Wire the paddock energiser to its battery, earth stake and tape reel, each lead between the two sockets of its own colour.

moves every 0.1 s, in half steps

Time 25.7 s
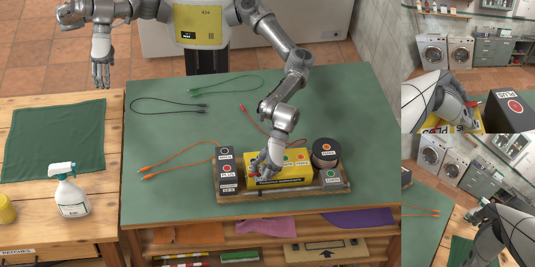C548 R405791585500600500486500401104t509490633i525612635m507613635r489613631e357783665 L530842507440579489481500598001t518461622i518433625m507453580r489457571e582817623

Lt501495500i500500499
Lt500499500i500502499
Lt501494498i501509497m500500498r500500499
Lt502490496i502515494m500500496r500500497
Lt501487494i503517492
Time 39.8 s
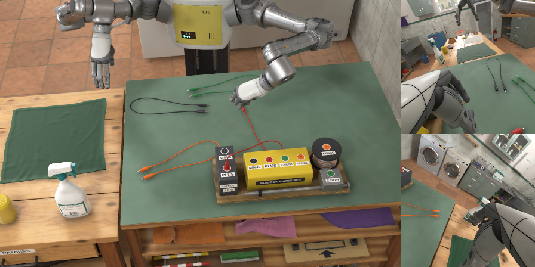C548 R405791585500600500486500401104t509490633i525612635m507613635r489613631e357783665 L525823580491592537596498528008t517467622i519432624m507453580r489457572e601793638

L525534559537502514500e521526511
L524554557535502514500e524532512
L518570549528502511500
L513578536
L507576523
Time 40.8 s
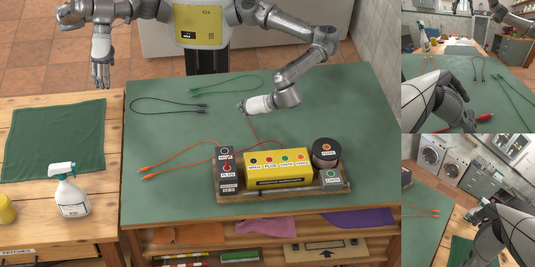C548 R405791585500600500486500401104t509490633i525612635m507613635r489613631e357783665 L531847595484579560596500527008t517467622i519432624m507453580r489457572e610805643

hold
hold
hold
L498498501
hold
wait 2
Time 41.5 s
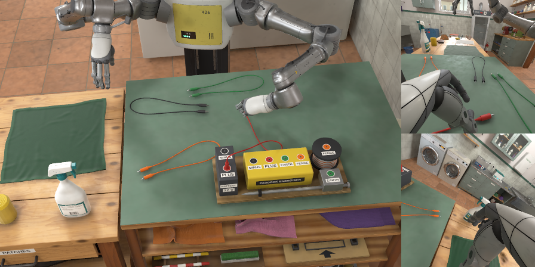C548 R405791585500600500486500401104t509490633i525612635m507613635r489613631e357783665 L530847595484579560596500527008t517467622i519432624m507453580r489457572e610805643

L495516526t499502500i499498500
L488534547e518506519
L486544559e521508522
L488544552499500503500e518510519
L491548538e510516509
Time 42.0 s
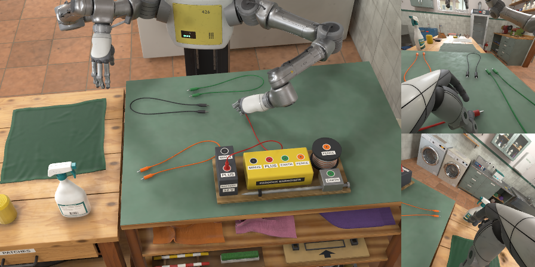C548 R405790585500600500486500401104t509490633i525612635m507613635r489613631e357783665 L528857605483579559596500526010t517469622i518430624m507453580r489457572e614806647

L494546519e503520501
L497534508e495514493
L500524504e495512493
L501510502
L499502503
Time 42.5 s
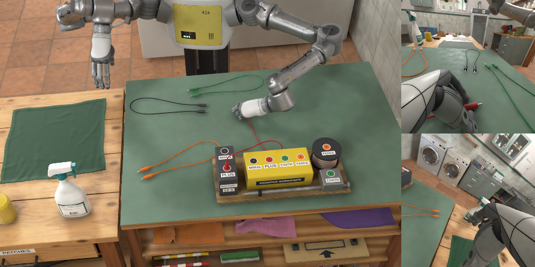C548 R405791585500600500486500401104t509490633i525612635m507613635r489613631e357783665 L527864607483579559596501526010t517469622i518430624m507453580r489457572e614809648

hold
hold
Lt500499501i500502500
L501500502t501496500i501505500
hold
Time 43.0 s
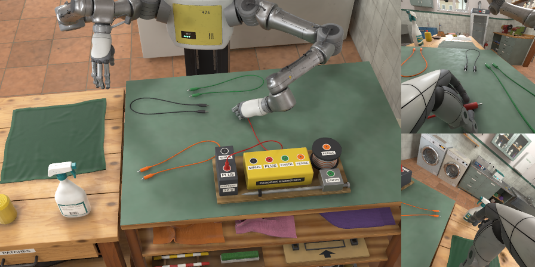C548 R405791585500600500486500401104t509490633i525612635m507613635r489613631e357783665 L527864607483579559596501526007t517467622i518433624m507453580r489457572e614809648

Lt501496500i501505500
Lt500496501i500505500
Li500505500
Lt500496500i500505500
Lt500496499i501505498m500499499r500500499
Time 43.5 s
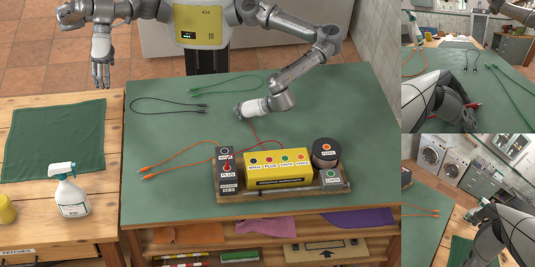C548 R405791585500600500486500401104t509490633i525612635m507613635r489613631e357783665 L527864607483579559596501526001t517463623i519438625m507454580r489457572e614809648

Lt501488496i502512494m500500497r500500497
Lt502481492i504519489m500500496
Lt502480492i504519489r500500497
Lt502481492m500500497r500500497
Lt502481492m500500497r500500497
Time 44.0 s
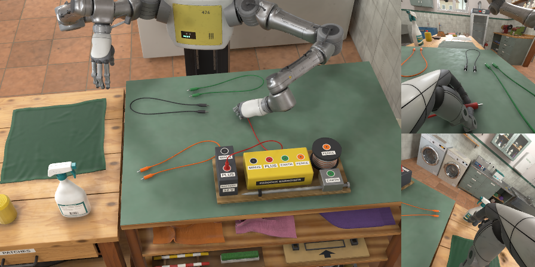C548 R405791585500600500486500401104t509490633i525612635m507613635r489613631e357783665 L527864607483579559596501526000t518462622i519440624m507453575r489457567e614809648

Lt502481492m500500497r500500497
Lt502481492m500500497r500499497
Lt502481492m500500497r500499497
Lt502481492m500500497r500499497
L499496503t502481492m500500497r500499497
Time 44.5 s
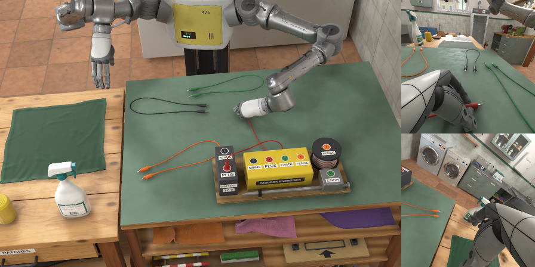C548 R405791585500600500486500401104t509490633i525612635m507613635r489613631e357783665 L527864607483579559596501526000t518462622i519440624m507453570r489455562e614809648

L498482501t502481492m500499498
L500464500t501483494i503516491m500499498r500499499
L502446495t501489496i502511494m500499498r500498499
L502432489497500499500t501491497i501508495m500499499
L503416480487500494500t501491497
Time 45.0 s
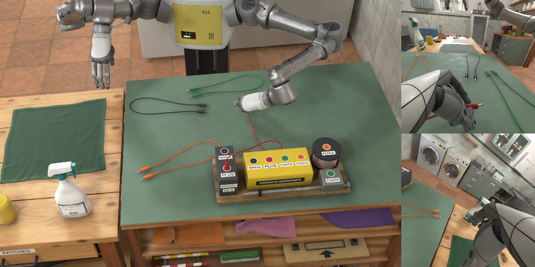C548 R405791585500600500486500401104t509490633i525612635m507613635r489613631e357783665 L528852605484580558596501526000t518462622i519439624m507452568r489453560e614805648

L503406475475498490500t501491497
L504408471465496487500t501491497i502509496e497444508
L505416468463496488500
L507428463463496486500
L509440460463496486500
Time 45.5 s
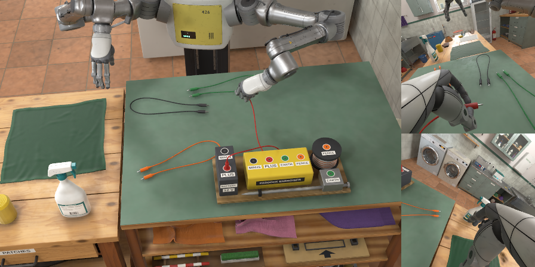C548 R405791585500600500486500401104t509490633i525612635m507613635r489613631e357783665 L530832594492595531595498530000t518462622i520439624m507451568r489453560e614793651

L509452456461496487500t501491497i501511495
L509460452462496489500t501492497i501510495
L511468449462496489500t501490497
L511474449461496487500t501488496i502512494
L510480447461496487500t502486495i503514493
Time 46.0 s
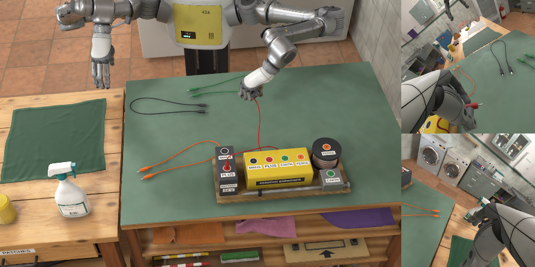C548 R405791585500600500486500401104t509490633i525612635m507613635r489613631e357783665 L533823580502600497594499534000t518462622i519439624m507451568r489453560e613789651

L510484447463496486500t502485494i503516491
L510490447463496486500t502483493i504517490
L511492444461496487500t502481492i501519488e496500495
L510496443461496487500t502481492i501518489
L512498442461498487500t503481492
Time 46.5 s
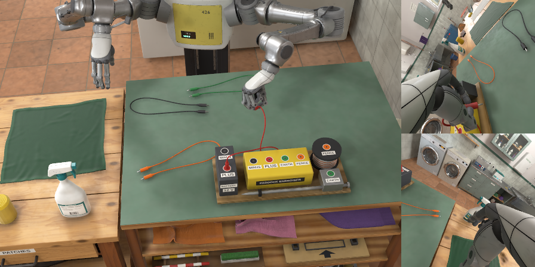C548 R405791585500600500486500401104t509490633i525612635m507613635r489613631e357783665 L536820563514593466593500537000t518462622i519440624m507451568r489453560e613789651

L511502440461498487500t502481492
L513504437461496487500t503481492
L513504433461496487500t503481492
L515506428460496485500t503481492
L516508419460496485500t503481492
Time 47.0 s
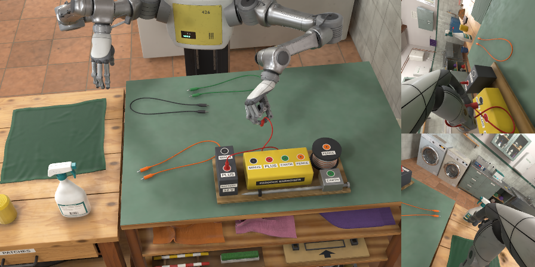C548 R405791585500600500486500401104t509490633i525612635m507613635r489613631e357783665 L540820544526574438592502540000t518462622i519440623m507451568r489453560e612794647

L518512412462496489500t503481492
L520518411474498493500t503481492e474536465
L518526418485498495500t503481492
L513536439t503481492
L508550465t503481492
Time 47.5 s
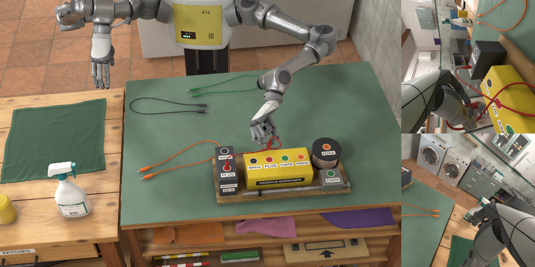C548 R405791585500600500486500401104t509490633i525612635m507613635r489613631e357783665 L544826524531562428591503541000t518462622i519440623m507451568r489453560e606802639

L505548485t503481492
L504536494t502486494i503513493
L502518499t501491497i501508496
L499506503
hold
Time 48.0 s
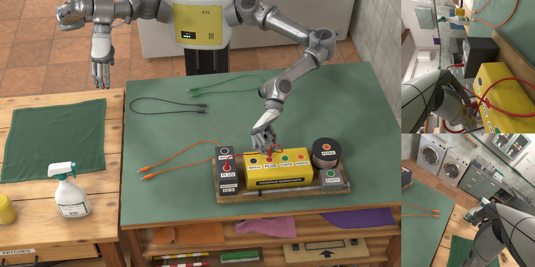C548 R405791585500600500486500401104t509490633i525612635m507613635r489613631e357783665 L545833522531562428591503541000t518462622i519439624m507451568r489453560e605807638

Li502509496
hold
hold
L501504504
L500508506498500501500
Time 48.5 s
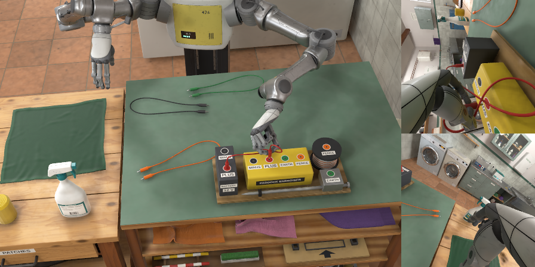C548 R405791585500600500486500401104t509490633i525612635m507613635r489613631e357783665 L545833523531562428591503541000t518462622i520439624m507451568r489453560e605807638

L500508506
L501506504
L501506502
L501506502
L499506503497500499500
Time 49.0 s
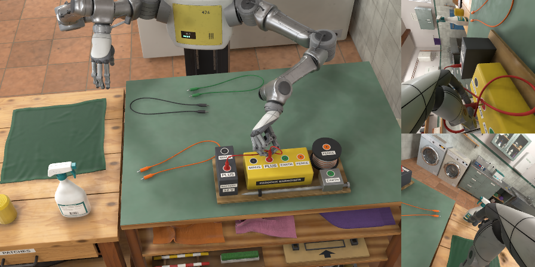C548 R405791585500600500486500401104t509490633i525612635m507613635r489613631e357783665 L545835523530561427591504541000t518462622i520439624m507451568r489453560e606809639

L499508503495500498500
L499506503
Lt501490497i502511495
Lt501488496i502513494
Lt501486495i502514492
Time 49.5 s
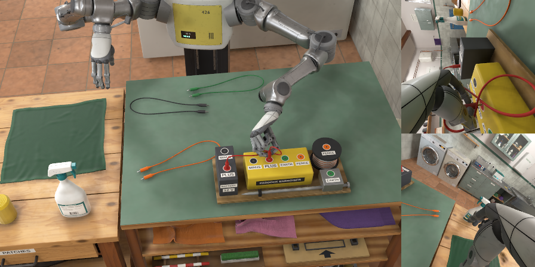C548 R405791585500600500486500401104t509490633i525612635m507613635r489613631e357783665 L545836523531559426591504541000t518461622i520439624m507451568r489453560e606810639

L501502502t501484494i502516491
L501504504t503475489i505524484m500500501r500501501
L501508502t505466481i508532475
L501512502t505465480i508532474
L499516503t505465480
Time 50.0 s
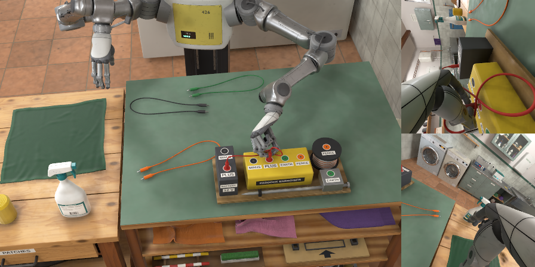C548 R405791585500600500486500401104t509490633i525612635m507613635r489613631e357783665 L545837523531559426591504541000t518461622i519440623m507451568r489454561e606811639

L499514503t505465480m500500499r500499499
L498518501t505465480
L500520500t505465480
L500524500t505465480
L500520500t505465480
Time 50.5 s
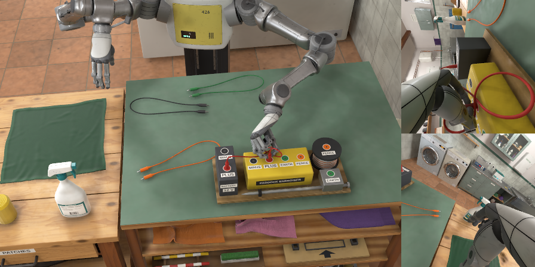C548 R405791585500600500486500401104t509490633i525612635m507613635r489613631e357783665 L545839523531559425591504541000t518461622i519440623m507451568r489453560e606813639

Lt505465480i508532475
Lt505465480
Lt505465480
Lt505465480
Lt505465480
Lt505465480
L500512500t505465480
L500502500t505465480
L500496500t505465480
Lt505465480
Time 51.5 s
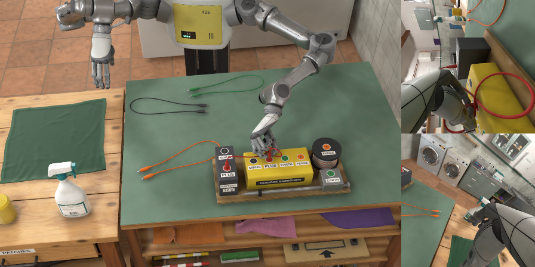C548 R405791585500600500486500401104t509490633i525612635m507613635r489613631e357783665 L545839523531560426591504541000t518461622i519440623m507452568r489453560e606812639

Lt505465480
Lt505465480
Lt505465480
Lt504468482i507529478m500500501r500501501
Lt501482492i503515490m500501505r500502505
Lt500500498i500497498m500502507r500503508
Lt499507500i498490500m500502509r500500507
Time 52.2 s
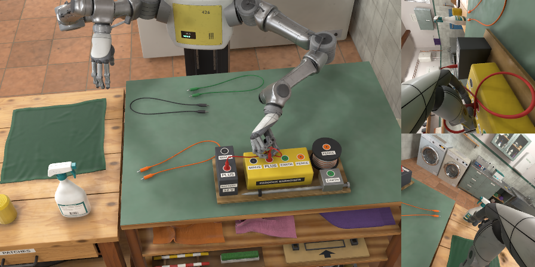C548 R405791585500600500486500401104t509490633i525612635m507613635r489613631e357783665 L545839523531559426591504541000t518461622i521440623m507452571r489455563e606812639

Lt499508501i497489501m499501508r500501506
Lt499508501i498491502m499499505r500501504
Lt499503500i499498500m500499502
Lt500500499i500501500m500499501
Lt500498499i500502499
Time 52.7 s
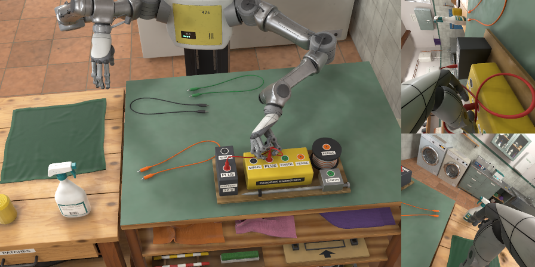C548 R405791585500600500486500401104t509490633i525612635m507613635r489613631e357783665 L545839523531559426591504541011t517469622i518429624m507453580r489457571e606812639

Lt500492498i501508497m500500498r500500498
Lt501486496i502514494m500500496r500500497
Lt501484496i503515494r500500497
Lt500491498i501508498m500500497r500500497
Lt500497500i500501501m500500497r500500497
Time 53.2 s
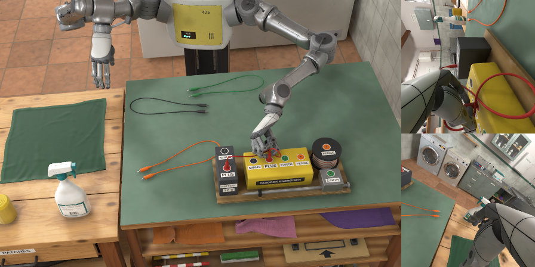C548 R405791585500600500486500401104t509490633i525612635m507613635r489613631e357783665 L545839523531559426591504541000t518461621i519438621m507453575r489456567e606812639

Lt499502501i499497502m500500497r500500497
L492490514i499496502m500500497r500499497
L481474535m500500501r500499500
L468452551501498502500m500500503r500500503
L457432557503496507500m500500504
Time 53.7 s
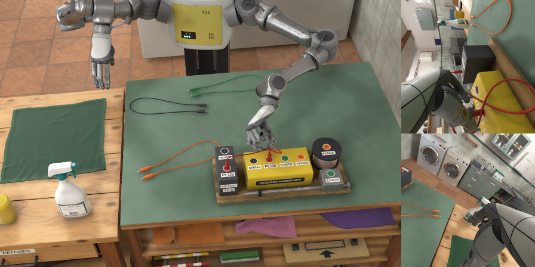C548 R405791585500600500486500401104t509490633i525612635m507613635r489613631e357783665 L542834529531560426591504542003t517463622i518435623m507453574r489456566e608810641

L453420552508492514500t499505501i499496501m500500506r500501506e492458497
L454420541513486523500
L456424532517484528500t500503500i500499500m500500502
L459428526518482530500i500501500m500500501
L461434526517482532500t500499500
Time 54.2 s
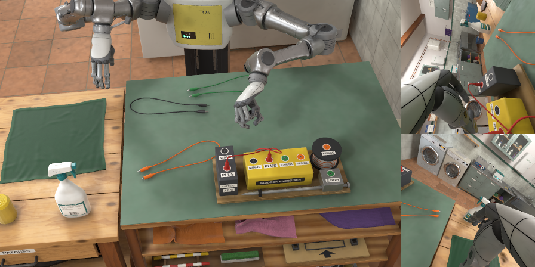C548 R405791585500600500486500401104t509490633i525612635m507613635r489613631e357783665 L530815539526573436583517553008t517467622i518432624m507453579r489457572e605800639

L459442526517482532500
L458452529518482530500
L455458528518482530500
L455466528516482530500
L453470529516482530500
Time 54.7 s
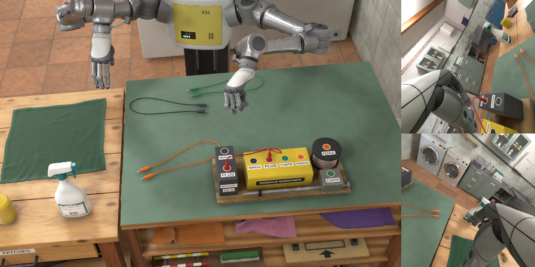C548 R405791585500600500486500401104t509490633i525612635m507613635r489613631e357783665 L517804547511588453565529570007t517466622i518432624m507454580r489457572e599796634

L454476530516482530500
L452478531516482530500e475490484
L454482532516482530500
L453484533516482530500
L452490531518482530500
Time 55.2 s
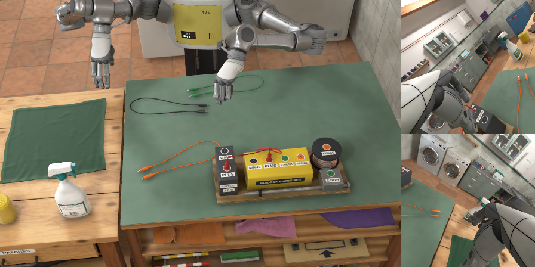C548 R405791585500600500486500401104t509490633i525612635m507613635r489613631e357783665 L505800554494594466546533583007t517466622i518432624m507454580r489457572e593795631

L454492530518482530500
L452496531516482530500
L453496533516482530500
L453498533516482530500
L451500534516482530500
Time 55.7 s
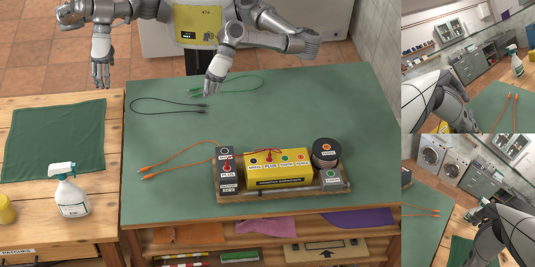C548 R405791585500600500486500401104t509490633i525612635m507613635r489613631e357783665 L491799563471593478520528594007t517466622i518432624m507454580r489457572e588797627

L449500534516482530500
L447500535518482530500
L446500538518482530500
L444500538516482530500e466510483
L439500542516482530500e463512482
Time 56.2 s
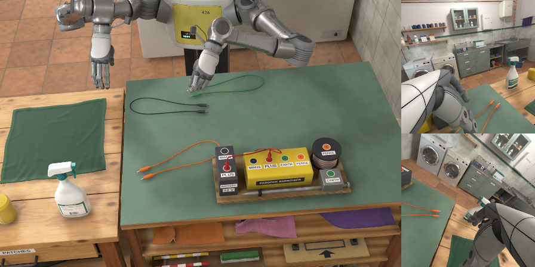C548 R405791585500600500486500401104t509490633i525612635m507613635r489613631e357783665 L475799572450585485498516599007t517466622i518432624m507454580r489457572e580800623

L434500546516484530500
L429500549515484528500
L421502551514486525500
L414500556511490517500
L412500557505494509500
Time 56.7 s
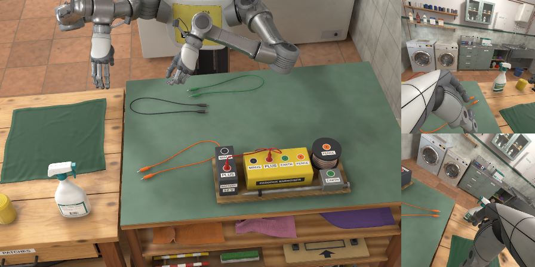C548 R405791585500600500486500401104t509490633i525612635m507613635r489613631e357783665 L457799584435575487485503599007t517466622i518432624m507454580r489457572e565803617

L418500555
L429498549e430484490
L451498534
L479498517
hold
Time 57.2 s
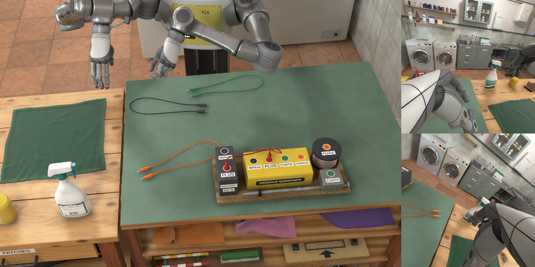C548 R405791585500600500486500401104t509490633i525612635m507613635r489613631e357783665 L441799594435575487483503599007t517466622i518432624m507454580r489457572e550800615

hold
hold
hold
hold
L505498502
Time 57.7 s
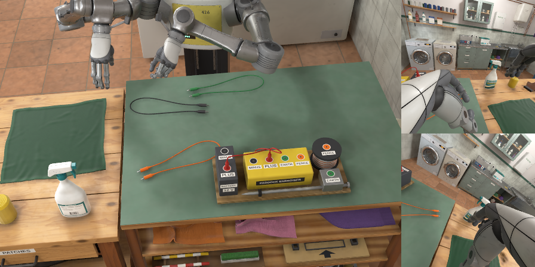C548 R405791585500600500486500401104t509490633i525612635m507613635r489613631e357783665 L441799593435575487484503599007t517466622i518432624m507454580r489457572e550800615

hold
hold
hold
hold
B497501502
B488503506
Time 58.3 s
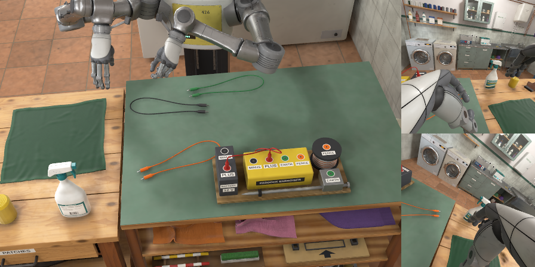C548 R405791585500600500487501401104t509490633i525612635m507613635r489613631e357783665 L442800594435575487483503599007t517466622i518432624m507454580r489457572e551800615

B475506513
B462509519
B451511525
B443512529
B438513532
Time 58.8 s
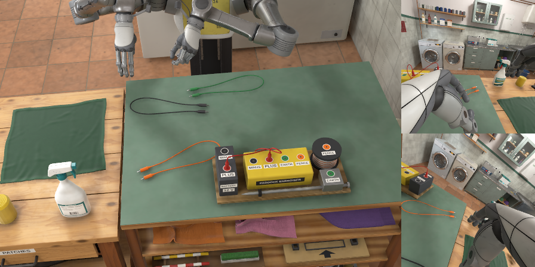C548 R427790602500600500495500400104t509490633i525612635m507613635r489613631e370783676 L462799613436574481475503597007t517466622i518432624m507454580r489457572e567800639

B436514533
B437514533
B441513531
B449511527
B459509521
